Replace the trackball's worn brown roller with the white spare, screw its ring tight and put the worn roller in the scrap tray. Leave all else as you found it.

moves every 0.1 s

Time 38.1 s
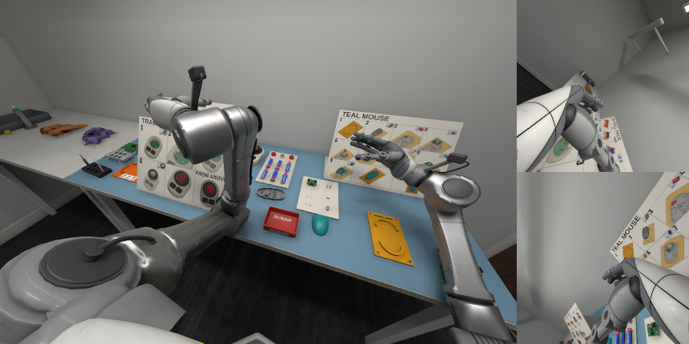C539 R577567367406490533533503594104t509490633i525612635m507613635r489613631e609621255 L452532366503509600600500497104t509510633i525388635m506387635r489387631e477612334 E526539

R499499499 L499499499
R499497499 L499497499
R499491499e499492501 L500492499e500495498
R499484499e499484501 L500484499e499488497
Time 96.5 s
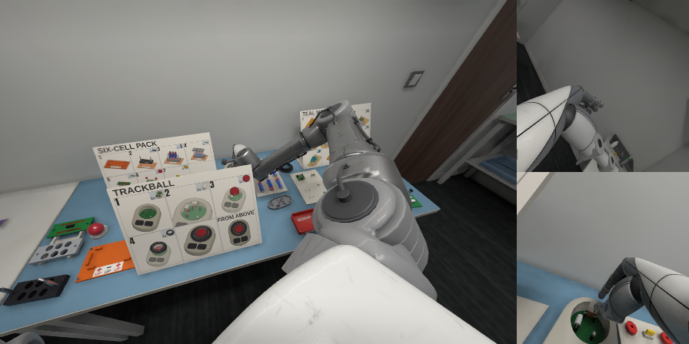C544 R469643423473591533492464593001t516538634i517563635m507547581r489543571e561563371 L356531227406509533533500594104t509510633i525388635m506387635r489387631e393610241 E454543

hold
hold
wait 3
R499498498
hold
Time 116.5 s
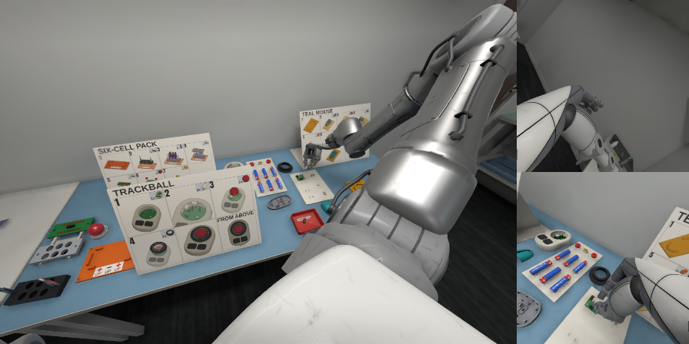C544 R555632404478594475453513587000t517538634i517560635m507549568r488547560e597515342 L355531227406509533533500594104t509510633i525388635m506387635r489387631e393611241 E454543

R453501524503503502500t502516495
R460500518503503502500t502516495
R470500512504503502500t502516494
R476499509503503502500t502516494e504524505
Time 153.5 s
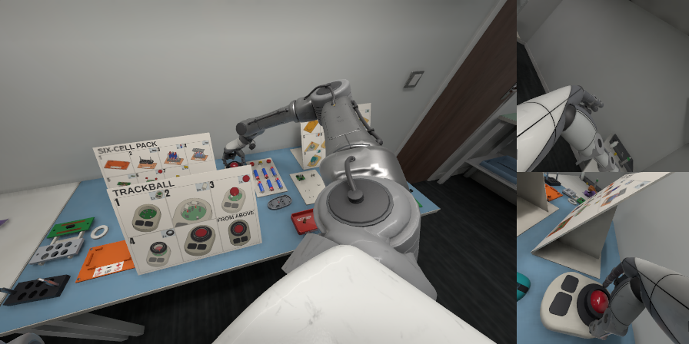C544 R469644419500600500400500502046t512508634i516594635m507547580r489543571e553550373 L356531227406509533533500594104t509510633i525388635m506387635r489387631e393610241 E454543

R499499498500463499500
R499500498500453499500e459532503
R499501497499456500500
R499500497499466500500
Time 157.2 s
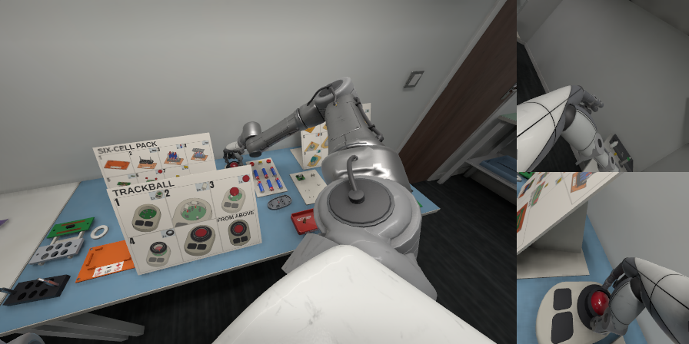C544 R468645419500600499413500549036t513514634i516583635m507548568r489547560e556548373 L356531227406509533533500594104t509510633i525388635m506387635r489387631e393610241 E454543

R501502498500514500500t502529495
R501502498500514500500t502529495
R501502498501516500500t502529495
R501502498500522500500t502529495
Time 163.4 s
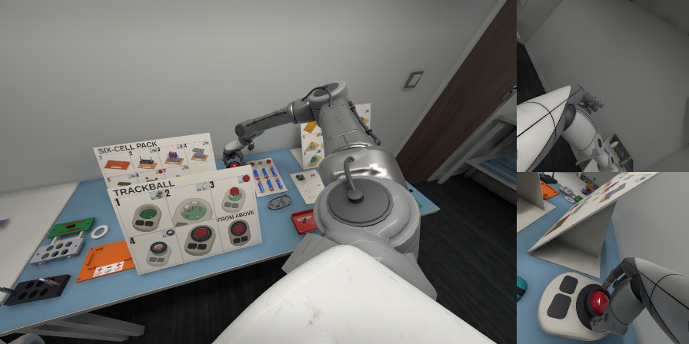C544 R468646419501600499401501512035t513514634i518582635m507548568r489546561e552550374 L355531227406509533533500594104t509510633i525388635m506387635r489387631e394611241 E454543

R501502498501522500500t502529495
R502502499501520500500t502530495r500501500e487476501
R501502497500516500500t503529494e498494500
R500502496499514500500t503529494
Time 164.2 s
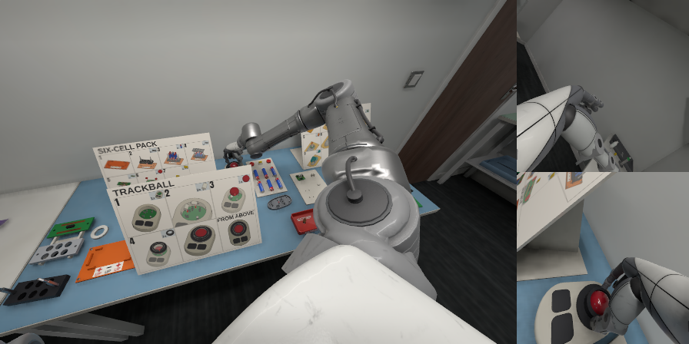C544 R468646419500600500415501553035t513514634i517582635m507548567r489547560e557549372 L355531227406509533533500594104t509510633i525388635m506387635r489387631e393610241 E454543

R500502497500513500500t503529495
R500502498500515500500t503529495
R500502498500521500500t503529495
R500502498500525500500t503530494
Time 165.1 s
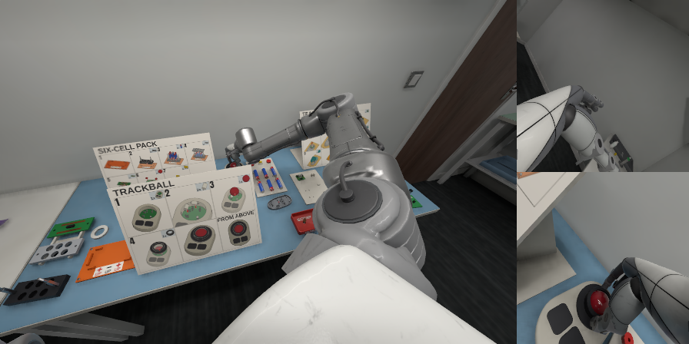C544 R468646420500600500440500580035t513514634i517583635m507548567r489547560e560557372 L355531227406509533533500594104t509510633i525388635m506387635r489387631e393610241 E454543

R500500497t500506499i500494499
R500498497t500499500i501500500
Ri501500500
Rt500499500i501500500
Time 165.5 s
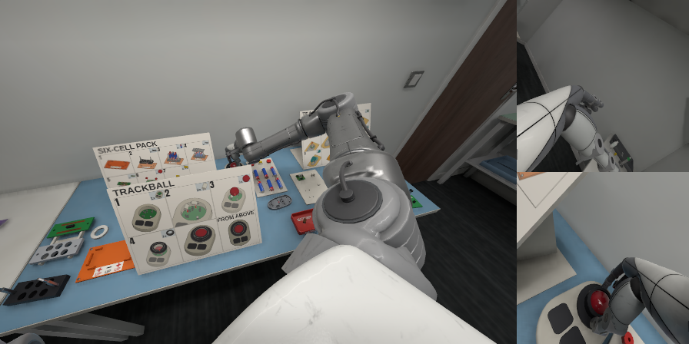C544 R468646419500600500440500580038t512512634i517585635m507548567r489547560e560557371 L355531227406509533533500594104t509510633i525388635m506387635r489387631e393610240 E454543

R500498498t500499500
R500497498t499497500i500502500
R501496497t499494500i499508500m500499504r500498503
R502496497500497500500t499496500i499510500m500498507r500497507
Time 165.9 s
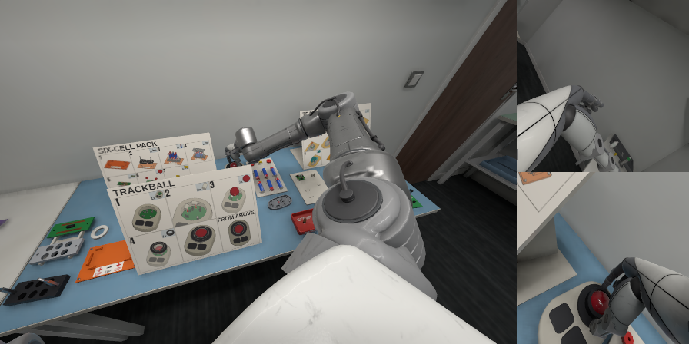C544 R468645419500600500439500580045t512508634i517591636m507548570r489545562e560556371 L356531227406509533533500594104t509510633i525388635m506387635r489387631e393610241 E454543

R502497498500487500500i499506500m500498508r500497507
R501498499500477500500i499501500m500500507r500499506
R500498499500477500500t500501500m500501505r500500504e494486502 Le501501499
R500499499500482500500i500499500m500501504
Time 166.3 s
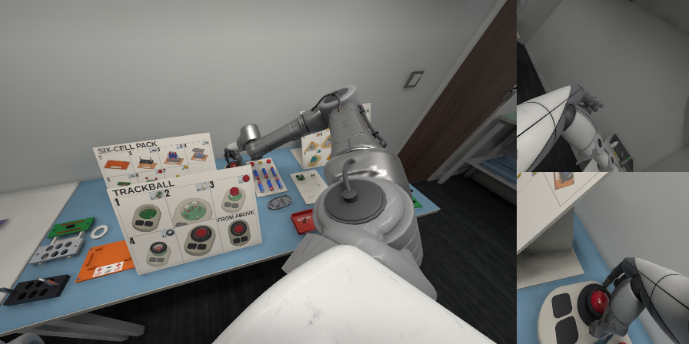C544 R469645418501600500420501560047t512508634i516594636m507547579r489543570e561552371 L355531227406509533533500594104t509510633i525388635m506387635r489387631e393610241 E454543

R500498498500485500500
R501499498500486500500r500500501
R501498498500486500500
R501499499499486500500
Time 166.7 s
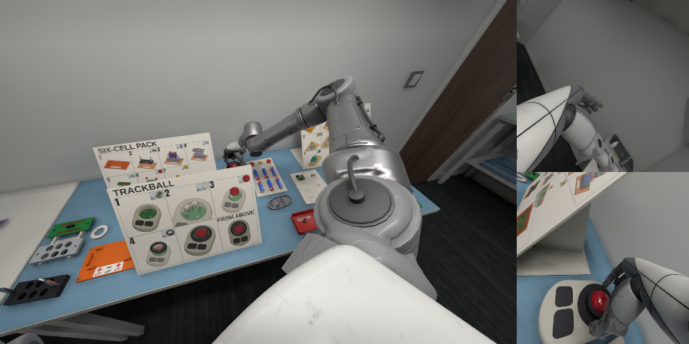C544 R469645418500600500409500542046t512508634i516594635m507547580r489543571e557547372 L356531227406509533533500594104t509510633i525388635m506387635r489387631e393610240 E454543

R501498500500486500500
R500498500501485500500
R500499498501482499500
R499498496499480499500
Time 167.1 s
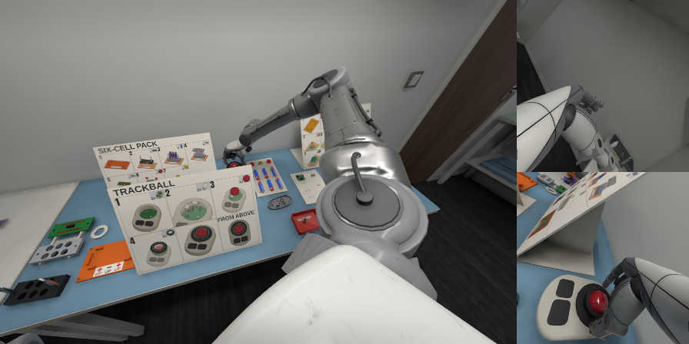C544 R469645419500600501402500520046t512508634i516594635m507547580r489543571e552542373 L356531227406509533533500594104t509510633i525388635m506387635r489387631e394610241 E454543

R501498496499479499500
R501498497499480500500
R500499498500478500500
R499500498500467499500e478528503
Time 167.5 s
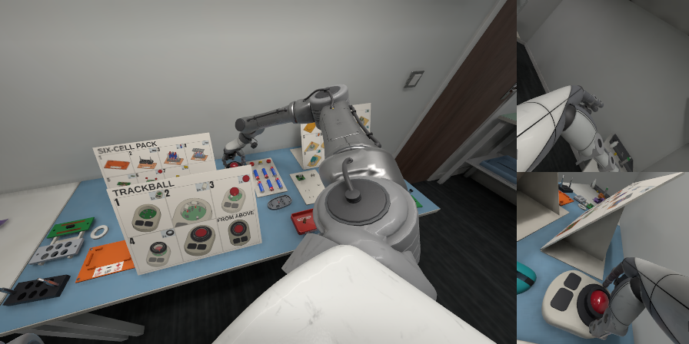C544 R469645419500600501401500489046t512508634i516594635m507547580r489543571e553552373 L355531227406509533533500594104t509510633i525388635m506387635r489387631e393610241 E454543

R500500498500455499500
R499500498499455500500
R500501498498463500500
R500500497499478499500
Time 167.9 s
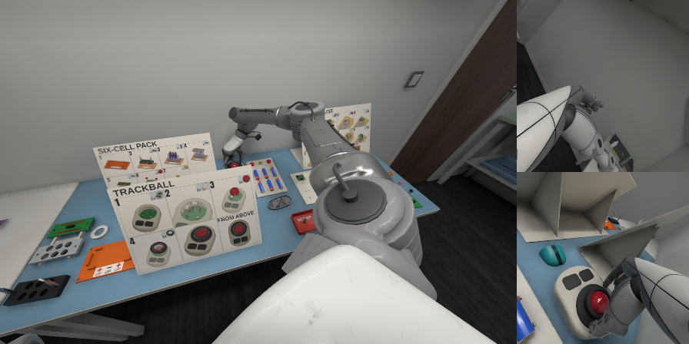C544 R469646418499600500422499437046t512508634i516594635m507547580r489543571e539563374 L356531227406509533533500594104t509510633i525388635m506387635r489387631e394611240 E454543

hold
hold
hold
Ri500499500
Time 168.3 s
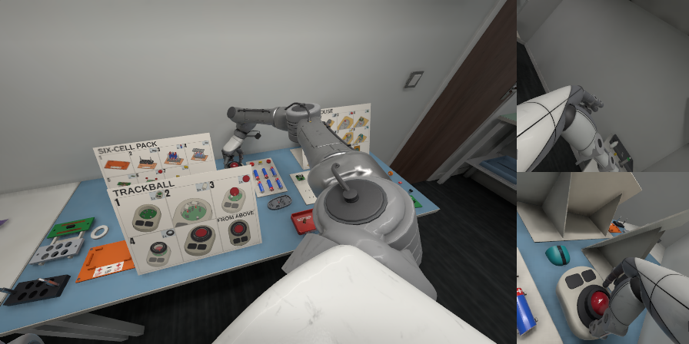C544 R469646418500600500424500435046t512508634i516594635m507547580r489543571e536564374 L356531227406509533533500594104t509510633i525388635m506387635r489387631e393610240 E454543

Rt501504500i500495500
hold
Ri500495500
Rt501503500i500495500
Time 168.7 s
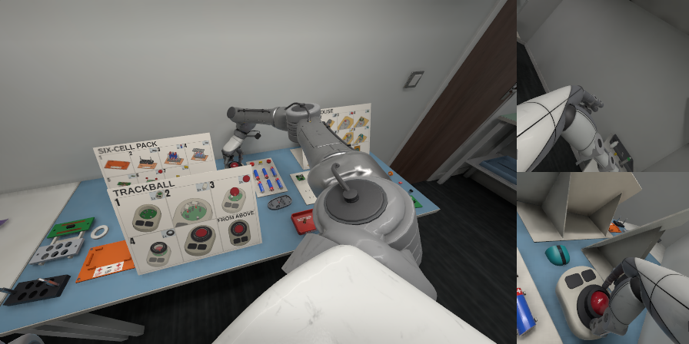C544 R469646418500600500424500435040t512512634i516588635m507547580r489543571e536564374 L356531227406509533533500594104t509510633i525388635m506387635r489387631e394611240 E454543

Rt501503500i500495500
Ri500495500
Rt500498500i500499500
Rt500508500i501491499m500500499r500500499
Rt501520498i502480497m500500496r500500497
R500499499t502529495i503472493
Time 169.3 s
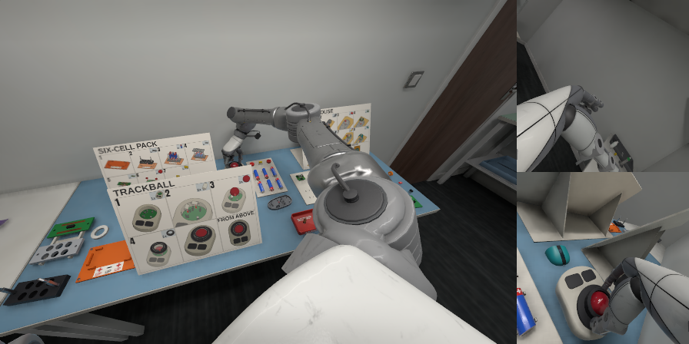C544 R469646418500600500424500435035t513514634i517583635m507547579r489544570e536564374 L356531227406509533533500594104t509510633i525388635m506387635r489387631e394611240 E454543

R500501499t502528495m500500497r500500497
R500502499500501500500t502529494i503471492m500500497r500500497
R500502498500511500500t502529494m500500497r500500497e506496501
R500502499500524500500t502529495i503471493m500500497r500500497
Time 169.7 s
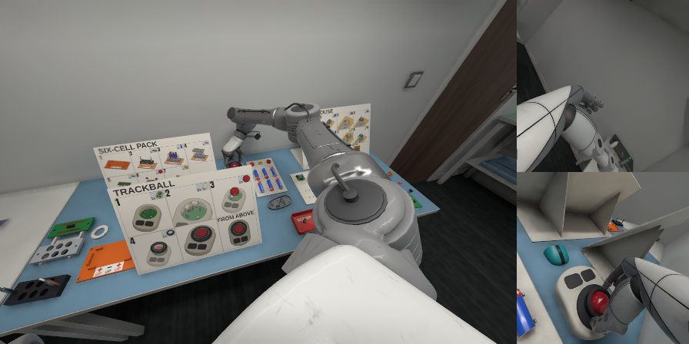C544 R469646419500600500421500439035t513514634i517582635m507547574r489544566e537563374 L356531227406509533533500594104t509510633i525388635m506387635r489387631e394611241 E454543

R501502499501538500500t502530494i503472493m500500497r500501497
R501502500501548500500t502530494m500500497r500501497e537475499
R501502499500542501500t502530494m500500497r500501497
R501502499500530501500t502530494m500500497r500501498
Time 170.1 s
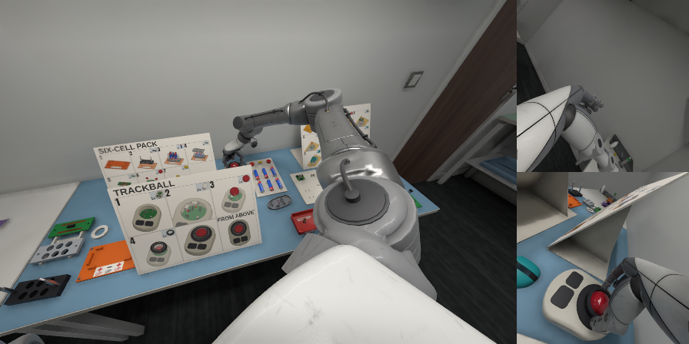C544 R468646419501600500400501491034t513514634i517582635m507547570r489545562e550553374 L356531227406509533533500594104t509510633i525388635m506387635r489387631e393611241 E454543

R501502499500523500500t502530494m500501498
R501502499500521500500t502529494m500501498r500502499
R501503499501521500500t502530494e487473501
R500504496500519500500t502529494e489481501
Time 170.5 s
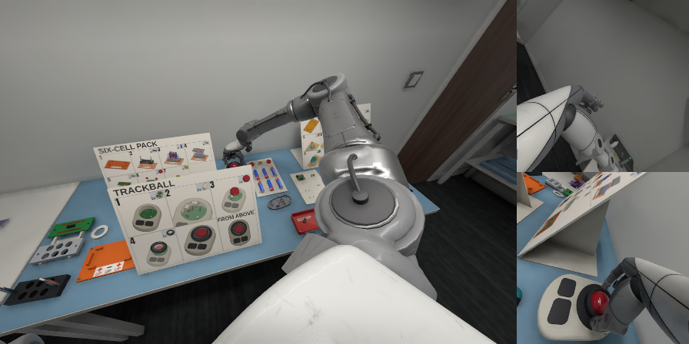C544 R468646419501600500403501522035t513514634i517582635m507548568r489547560e550544374 L355531227406509533533500594104t509510633i525388635m506387635r489387631e393611241 E454543

R500503496499516500500t502530494e513511498
R501502498500514501500t502530494e525529497
R503502499501514501500t503530494
R502502498501514500500t502530494e514525497
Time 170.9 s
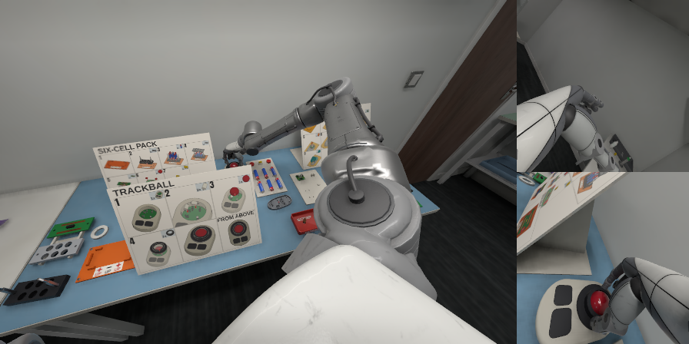C544 R468646419500600499409500542035t513514634i517582635m507548567r489547560e557549372 L355531227406509533533500594104t509510633i525388635m506387635r489387631e393611241 E454543

R501502498500514500500t502529494
R501502499500514500500t502529495e509524497
R501502499500514500500t502529495
R501502498500514500500t503530494
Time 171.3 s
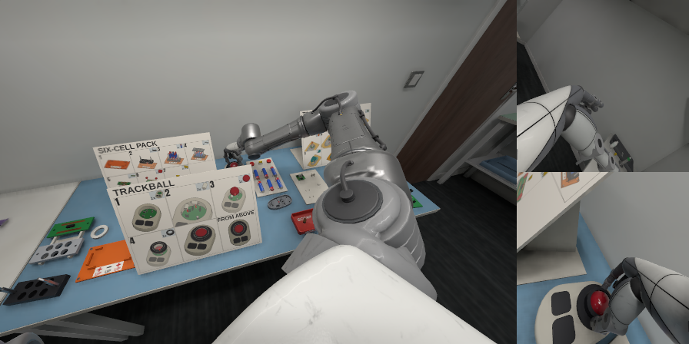C544 R468646419500600500419501558035t513514634i518582635m507548567r489547560e561556371 L355531227406509533533500594104t509510633i525388635m506387635r489387631e393610241 E454543

R501502498500519500500t503530494
R501502499500525500500t503530494
R501502499500521500500t503530494
Rt503530494
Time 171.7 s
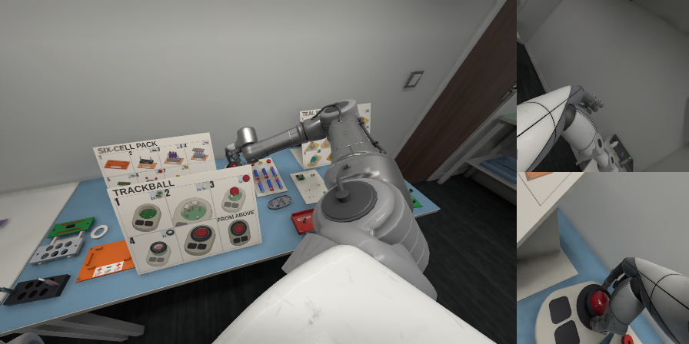C544 R468646419500600499437500578035t513514634i518582635m507548567r489547560e562561371 L355531227406509533533500594104t509510633i525388635m506387635r489387631e393610241 E454543

R500502498t503530494
Rt503530494
Rt503526496i501476495
R500500498t501511499i500490499
R500499498t500499500i500500501
R500499498i500501500
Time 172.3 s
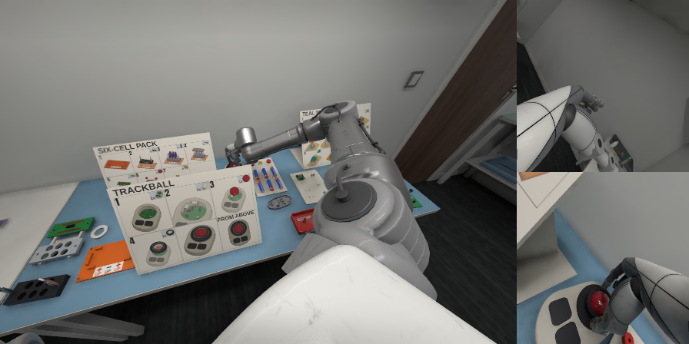C544 R468646419500600499439500579038t512512634i518584636m507548567r489547560e562562371 L355531227406509533533500594104t509510633i525388635m506387635r489387631e393610241 E454543

hold
Rt500499500i500500499
R500498498500501500500t500498500i500501500
R500496499t499495500i500507500m500499503r500499502
R500495499t500497500i499508500m500499506r500498506
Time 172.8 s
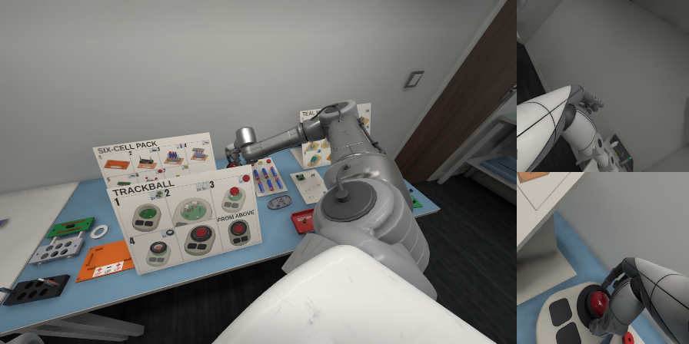C544 R468645419500600499440501580043t512509634i518589635m507548569r489546562e562561370 L356531227406509533533500594104t509510633i525388635m506387635r489387631e393610241 E454543

R501490499t500499500i499505500m500500506r500497507
R501485498501500500500t500502500m500500507r500498507
R507475496503500501500i499499500m500500506r500499505
R514468494505499502500m500499505
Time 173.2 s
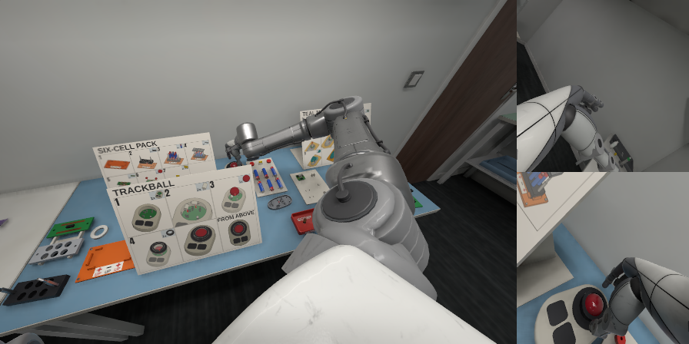C544 R470638418499600502440498580044t512510634i517592635m507547578r489544570e565558370 L356531227406509533533500594104t509510633i525388635m506387635r489387631e393610240 E454543

R527466491508498503500
R537469488511497505500r500500501
R541473486513497505500
R539476486512497505500
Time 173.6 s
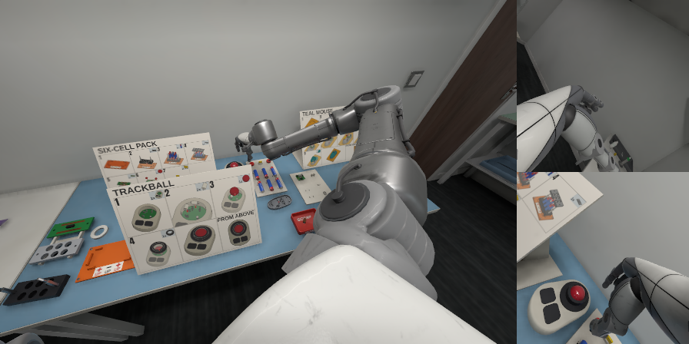C544 R484625415493598518437481576043t512510634i516591635m507547580r489543571e581549363 L355531227406509533533500594104t509510633i525388635m506387635r489387631e393610241 E454543

R532480488510497504500
R526484490508497504500
R519489493506498503500
R514492495504499502500
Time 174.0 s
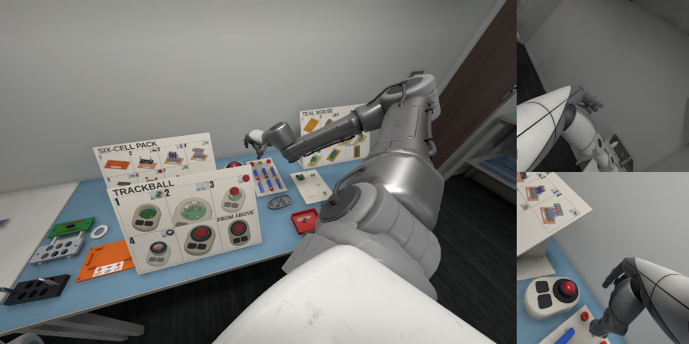C544 R493619412487595529436470571043t512510634i516591635m507547580r489544571e592542356 L355531227406509533533500594104t509510633i525388635m506387635r489387631e393610241 E454543

R508495497
hold
hold
R500499498
